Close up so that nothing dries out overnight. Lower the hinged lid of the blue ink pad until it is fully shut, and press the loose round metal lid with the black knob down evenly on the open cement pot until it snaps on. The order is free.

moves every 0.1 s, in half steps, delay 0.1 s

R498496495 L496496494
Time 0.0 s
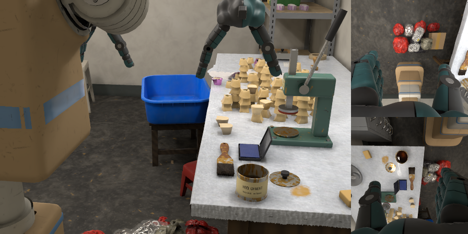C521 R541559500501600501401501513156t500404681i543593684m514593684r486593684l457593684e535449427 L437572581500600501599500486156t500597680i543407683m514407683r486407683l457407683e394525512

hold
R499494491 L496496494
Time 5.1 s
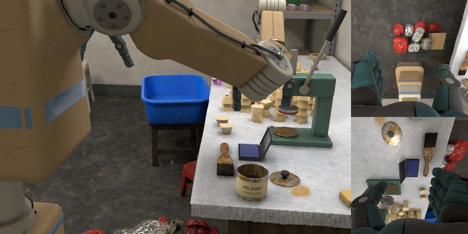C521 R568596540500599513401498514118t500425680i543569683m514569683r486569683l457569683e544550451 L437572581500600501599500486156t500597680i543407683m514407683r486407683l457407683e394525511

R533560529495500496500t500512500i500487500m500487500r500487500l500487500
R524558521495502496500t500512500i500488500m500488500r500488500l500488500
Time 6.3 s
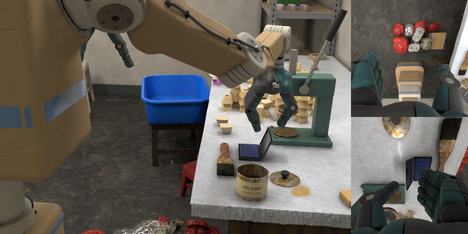C521 R576615546501600507401500514052t500457681i543535684m514535684r486535684l457535684e534548468 L437572581500600500599500486156t500597680i543407683m514407683r486407683l457407683e394525511

R493516491t500506499i500498500m500498500r500498500l500498500
R489542485t500502500i500502500m500502500r500502500l500502500
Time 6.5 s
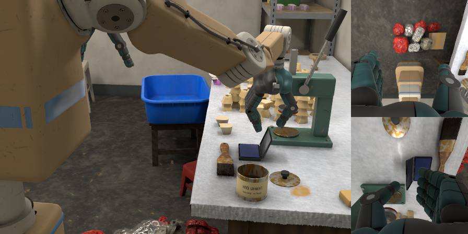C521 R576615546501600507401500514046t500461680i543533683m514533683r486533683l457533683e534548468 L437572581500600501599500486156t500597680i543407683m514407683r486407683l457407683e394525511

R486554486
R482548492
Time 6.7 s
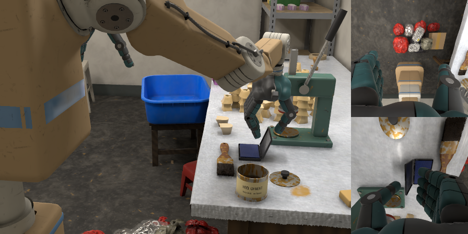C521 R575622545501600507401500514045t500462680i543533683m514533683r486533683l457533683e534550467 L437572581500600501599500486156t500597680i543407683m514407683r486407683l457407683e394525511

R475524498
R465498501
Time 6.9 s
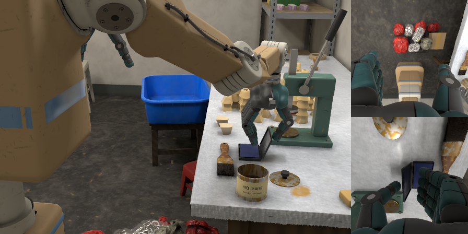C521 R572627545501600507401500514046t500462680i543534683m514534683r486534683l457534683e532553467 L438572582500600501599500486156t500597680i543407683m514407683r486407683l457407683e394525511

R461486501
R461486499 L495496491
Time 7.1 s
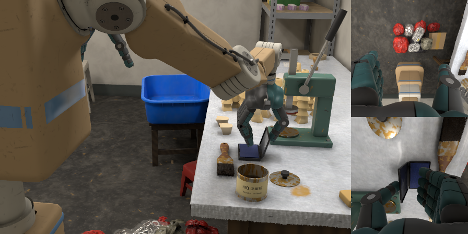C521 R569627546501600507401500514046t500462680i543534683m514534683r486534683l457534683e531555466 L437572581500600500599500486156t500597680i543407683m514407683r486407683l457407683e394525511

R459490500
R456496501
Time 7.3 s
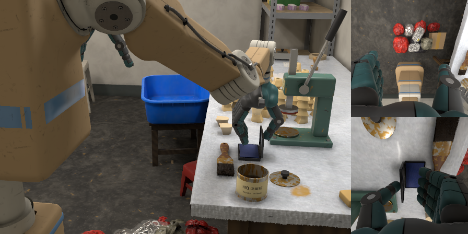C521 R564626546501600507401500514046t500462680i543534683m514534683r486534683l457534683e530558464 L437572581500600500599500486156t500597680i543407683m514407683r486407683l457407683e394525511

R457500504500500504500
R460502503502500512500
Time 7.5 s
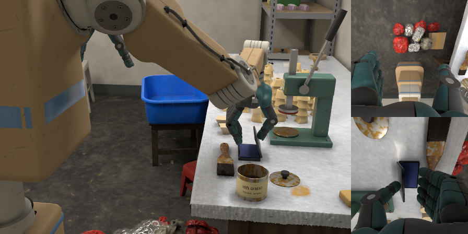C521 R560626547501600507401500514046t500462680i543534683m514534683r486534683l457534683e529559464 L437572581500600500599500486156t500597680i543407683m514407683r486407683l457407683e394525511

R463506500501500518500
R468512500502498520500
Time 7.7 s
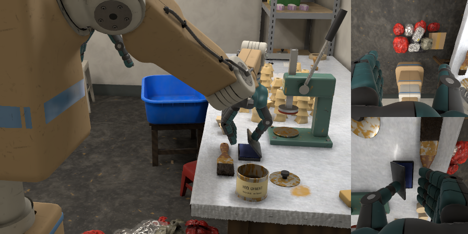C521 R556627547496600508401495514046t500462680i543534683m514534683r486534683l457534683e528560464 L437572581500600500599500486156t500597680i543407683m514407683r486407683l457407683e394525511

R474512500504498521500
R478514500504500521500
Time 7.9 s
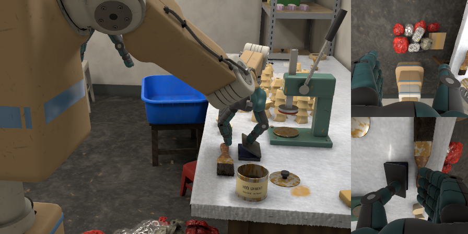C521 R553629548488599509402487513046t500462680i543534683m514534683r486534683l457534683e528560464 L437572581500600501599500486156t500597680i543407683m514407683r486407683l457407683e394525511

R486512498504500517500
R488510497502500512500
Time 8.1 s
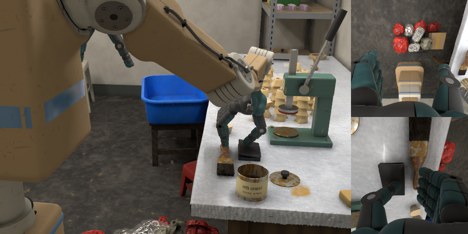C521 R551631548480597510403479513046t500462680i543534683m514534683r486534683l457534683e528559465 L437572581500600501599500486156t500597680i543407683m514407683r486407683l457407683e394525511

R491510496501500507500
R491514496
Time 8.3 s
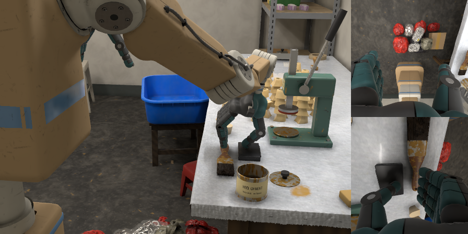C521 R550632548476597511404475513046t500463680i543534683m514534683r486534683l457534683e528557467 L437572581500600501599500486156t500597680i543407683m514407683r486407683l457407683e394525511

R490516494t500500501
hold
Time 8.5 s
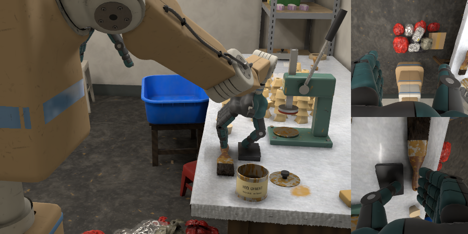C521 R551633548477597511404476513045t500464679i543534683m514534683r486534683l457534683e528557467 L437572581500600501599500486156t500597680i543407683m514407683r486407683l457407683e394525511

hold
Rt500498502
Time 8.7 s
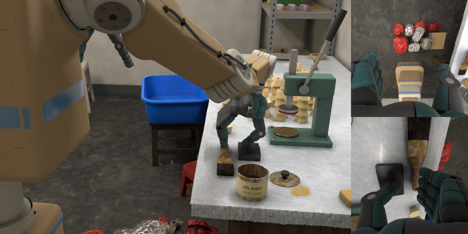C521 R551633548478597511404477513044t500464679i543534683m514534683r486534683l457534683e528557467 L437572581500600500599500486156t500597680i543407683m514407683r486407683l457407683e394525511

Rt500495502i500501500m500501500r500501500l500501500
R492502488500500504500
R500488478499500502500t500494502
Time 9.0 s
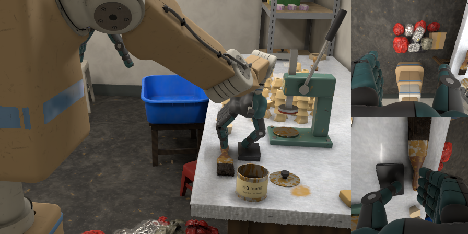C521 R551633548478597510404477513044t500465679i543534683m514534683r486534683l457534683e528557467 L437572581500600500599500486156t500597680i543407683m514407683r486407683l457407683e394524511

R516476457497500497500t500494502i500501500m500501500r500501500l500501500
R532468440496500494500t500496501
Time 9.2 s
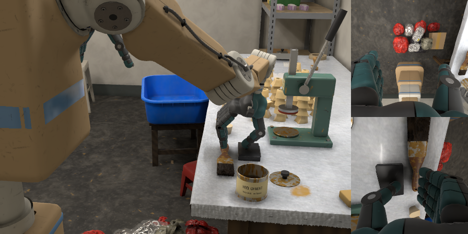C521 R551632547478597510404477513047t500462680i543535683m514535683r486535683l457535683e529558465 L437573582500600500599500486156t500597680i543407683m514407683r486407683l457407683e394525511

R543470429497500492500t500499500
R549478423496500490500t500501499
